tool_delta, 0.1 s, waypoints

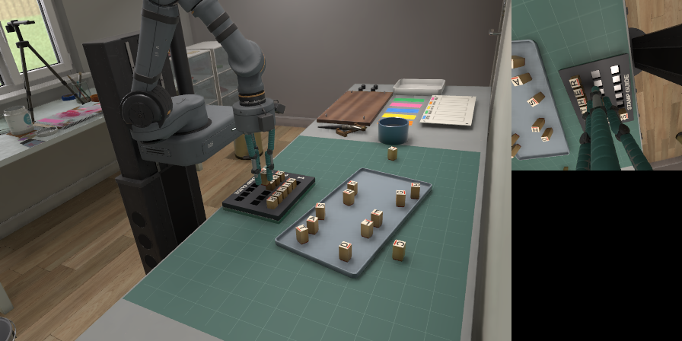R -35 460 895, 1 100 -2, -100 1 5, 24. Base. Camera 546, -5 44 90, 99 11 0

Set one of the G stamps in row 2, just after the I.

R489503522500499499490 B500500500
